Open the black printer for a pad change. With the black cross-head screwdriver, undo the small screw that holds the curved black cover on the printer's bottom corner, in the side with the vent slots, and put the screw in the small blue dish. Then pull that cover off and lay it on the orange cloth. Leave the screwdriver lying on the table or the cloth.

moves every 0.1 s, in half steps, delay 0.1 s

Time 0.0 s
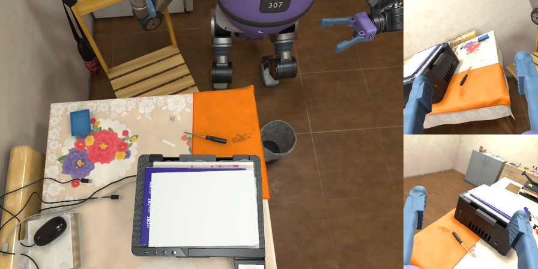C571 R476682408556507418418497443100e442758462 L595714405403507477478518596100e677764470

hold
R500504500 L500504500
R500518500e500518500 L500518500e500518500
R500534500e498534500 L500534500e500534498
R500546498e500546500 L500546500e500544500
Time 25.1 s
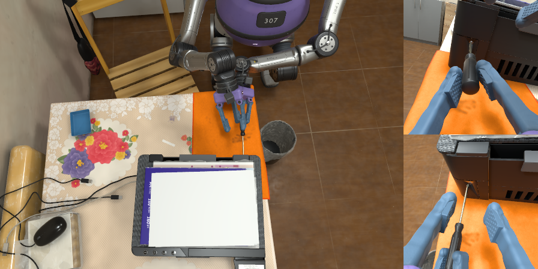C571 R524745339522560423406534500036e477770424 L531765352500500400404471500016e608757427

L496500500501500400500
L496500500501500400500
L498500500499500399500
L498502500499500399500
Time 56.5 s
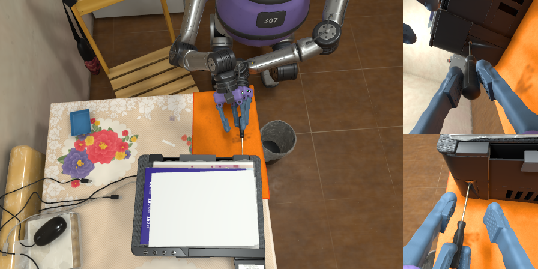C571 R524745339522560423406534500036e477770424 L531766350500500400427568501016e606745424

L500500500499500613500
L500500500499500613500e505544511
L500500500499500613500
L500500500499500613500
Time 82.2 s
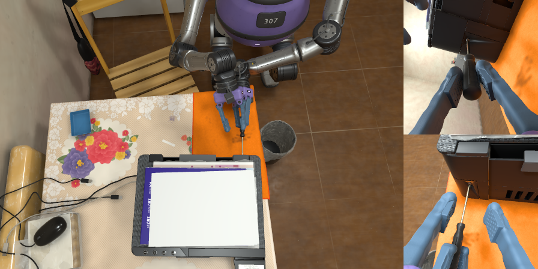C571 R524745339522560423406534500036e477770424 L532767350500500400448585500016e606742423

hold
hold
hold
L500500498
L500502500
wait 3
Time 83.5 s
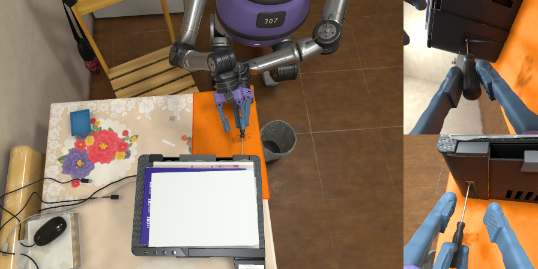C571 R524745339522560423406534500036e477770424 L532767349500500400449586500016e606742423

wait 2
L498498498
L498496498
L498494498
L498494498
L498494498
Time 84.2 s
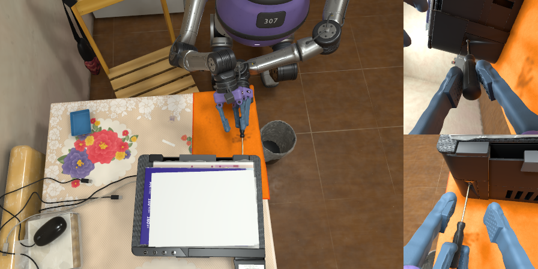C571 R524745339522560423406534500036e477770424 L531767349500501400449586501016e605741423

hold
L498496498
L498494498499500508500
L498496498499500548500
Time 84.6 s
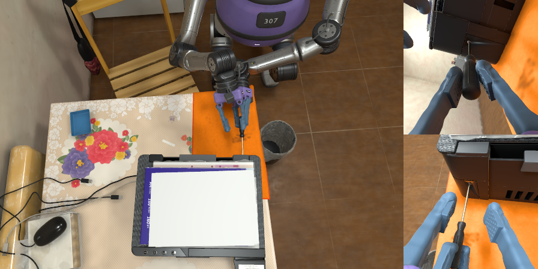C571 R524745339522560423406534500036e477770424 L531766349500501400448585501016e605741423

L500498498498500588500
L502500498500500607500
L500500498499500613500
L500500498499500615500
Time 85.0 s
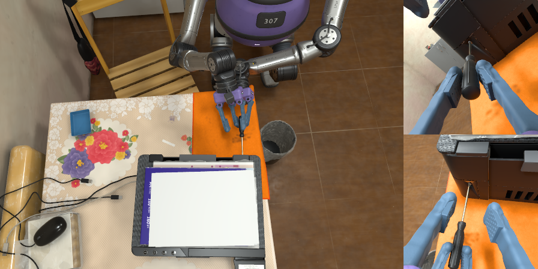C571 R524745339522560423406534500036e477770424 L531765349499501400407537501016e607748424

L502500498499500613500e502544514
L502500498499500613500
L500500498499498613500
L500500498501498613500
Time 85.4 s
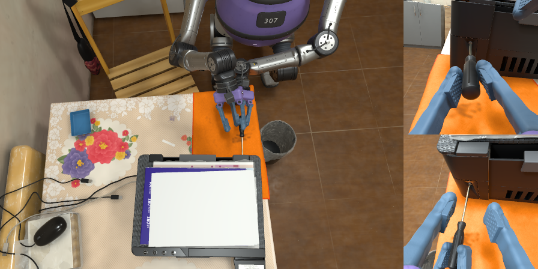C571 R524745339522560423406534500036e477770424 L531765350499500400411455501016e608759428

L500500498501500615500
L500500498499500615500e492534521
L500500498499500613500
L500500498501500613500
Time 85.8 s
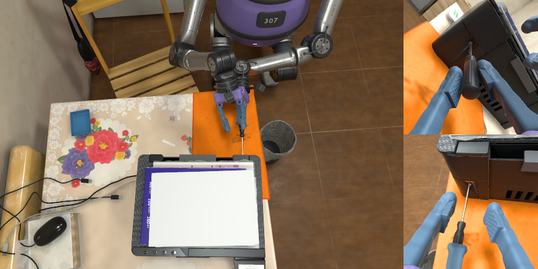C571 R524745339522560423406534500036e477770424 L531765350500500400475403500017e606768433

L498500498501500615500
L498500500499500615500
L500500500498500604500e487522523
L500500500499500564500
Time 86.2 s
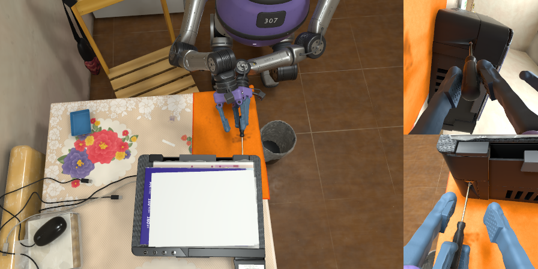C571 R524745339522560423406534500036e477770424 L531766349500500400556417500016e603775439

L500498500499500522500
L500500500
hold
L500500500500500498500
L500500502501500478500
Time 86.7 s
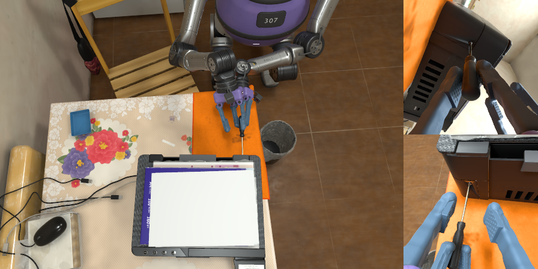C571 R524745339522560423406534500036e477770424 L531766349500500400570429500016e602776440

L500500504499500456500
L499500506499500460500
L499498506500500468500
L500498504500500446500
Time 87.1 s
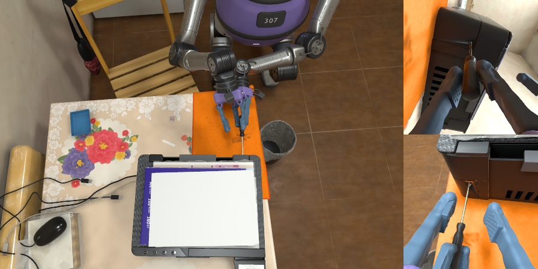C571 R524745339522560423406534500036e477770424 L531766350500499400552414501016e603776439

L502498502502500416500e517476476
L502500500501500401500
L500500498501500400500
L498498500499500399500
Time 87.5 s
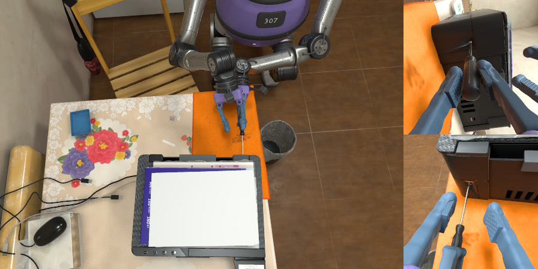C571 R524745339522560423406534500036e477770424 L531765351500500400498400500016e606771435

L498498500500500397500
L500500500501500400500e509458477
L500500500501500400500
L500500500500500397500
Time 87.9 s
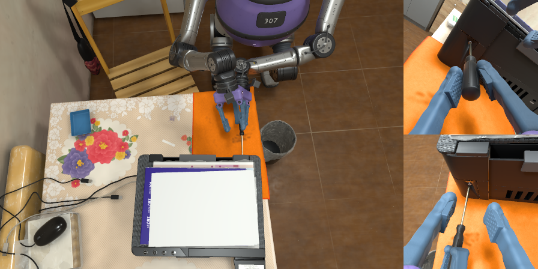C571 R524745339522560423406534500036e477770424 L531765351500500400429430500016e607764430

L498502500500500397500
L498500498501500400500
L498500500501500400500
L500500500501500400500e494450485
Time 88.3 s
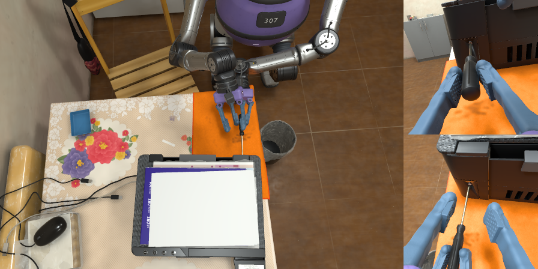C571 R524745339522560423406534500036e477770424 L531765350500500400400509500016e607753426

L500500500499500399500
L498500500499500399500
L498502500501500405500
L500500496503500442500
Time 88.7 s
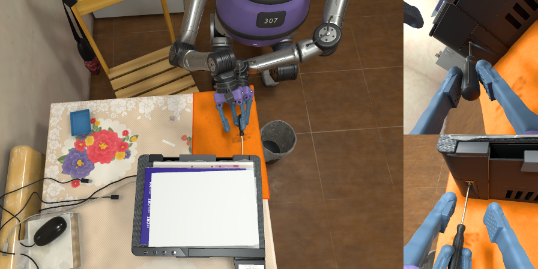C571 R524745339522560423406534500036e477770424 L530766350499499400428569500016e606745424

L501500494
L501500494500500498500
L498500496
hold
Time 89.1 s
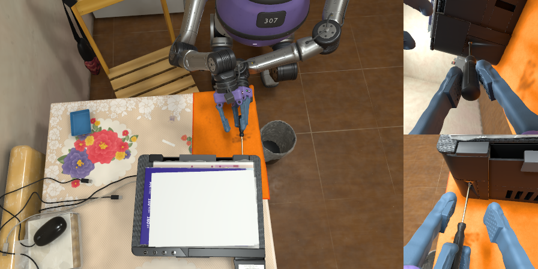C571 R524745339522560423406534500036e477770424 L531766349499500400448586501016e605741424

L500500498500500500500
hold
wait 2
L502500498499500508500
L502500498501500546500
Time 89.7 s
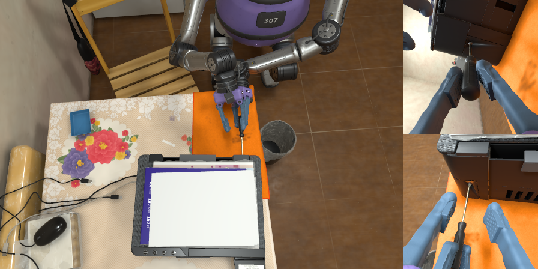C571 R524745339522560423406534500036e477770424 L530766349499500400448585500016e605741424

L502500498500500589500
L500500498500500607500
L500500498499500613500
L500500498499498615500e502546514
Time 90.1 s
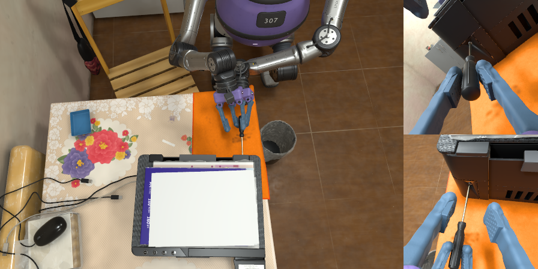C571 R524745339522560423406534500036e477770424 L531766349499500400407537501016e607749425

L500500498499498615500
L500500498499500615500
L502500498499500613500
L502500498501500613500e496538518
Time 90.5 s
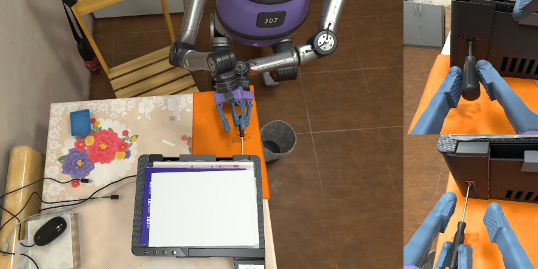C571 R524745339522560423406534500036e477770424 L531765349500499400411454501016e607759428

L500500498501500613500
L500500498499500613500
L500500498499500613500
L498500500501500615500e487532525
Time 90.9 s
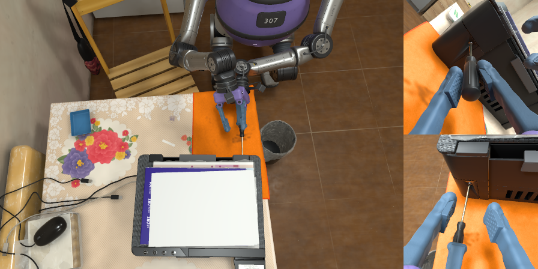C571 R524745339522560423406534500036e477770424 L531765349500500400475403500016e606768433

L498500500501500615500
L498500500499500615500
L500502498500500605500
L500500498500502566500
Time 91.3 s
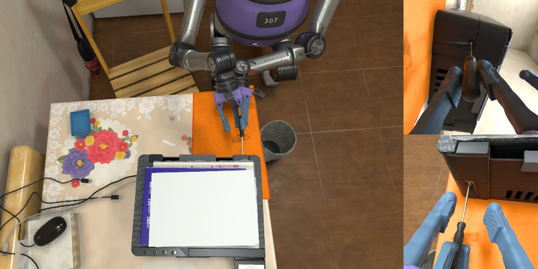C571 R524745339522560423406534500036e477770424 L531766349501500400563422500016e601776440

hold
L500500498499500506500
hold
hold
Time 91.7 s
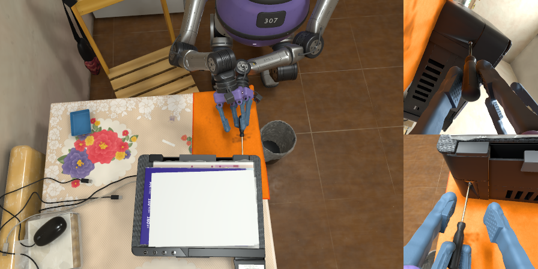C571 R524745339522560423406534500036e477770424 L531766349500500400571429500016e601777441

L500500500501500474500e507490489
L500500504499500452500
L499500506501500458500
L499500508500500468500
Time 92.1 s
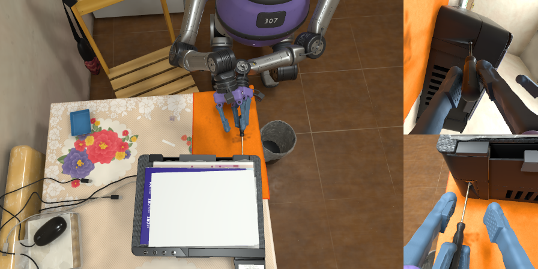C571 R524745339522560423406534500036e477770424 L531766350500500400554416500016e602776439

L501498506500500446500
L502498500500500415500
L502498498499500401500e515468474
L500500500501500400500
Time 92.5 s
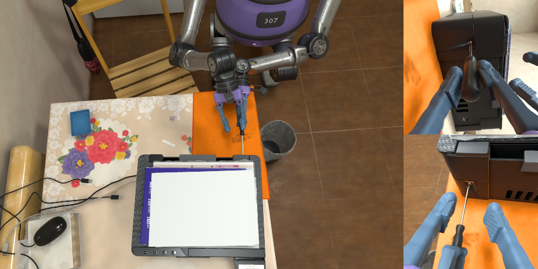C571 R524745339522560423406534500036e477770424 L531765350500500400507400500016e605773437

L498500500501500400500
L498500500499500399500
L500500500499500399500e509460477
L500500500502500398500
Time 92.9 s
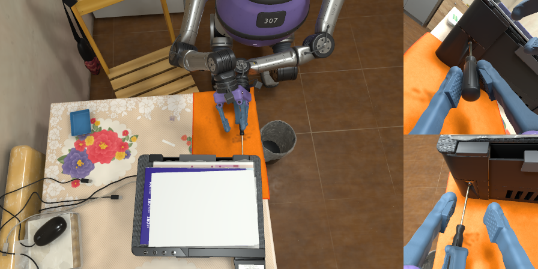C571 R524745339522560423406534500036e477770424 L531765351500499400436423501016e607766432

L498498500502500398500
L498500500501500400500
L498500500499500399500
L498500500499500399500e498454486
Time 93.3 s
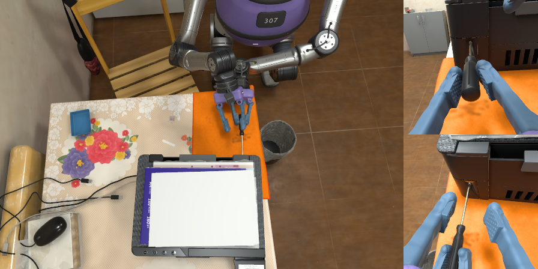C571 R524745339522560423406534500036e477770424 L531765350500500400401490500016e608757427

L498500500501500400500
L500500500501500400500
L500502500501500400500
L500502500501500405500
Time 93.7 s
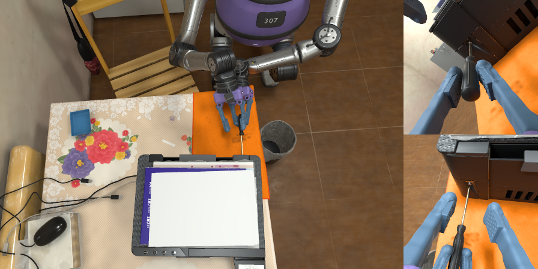C571 R524745339522560423406534500036e477770424 L531765350499500400422562500016e607747424

L498500496501500442500
L499500494500500480500
L501500494
L501500494
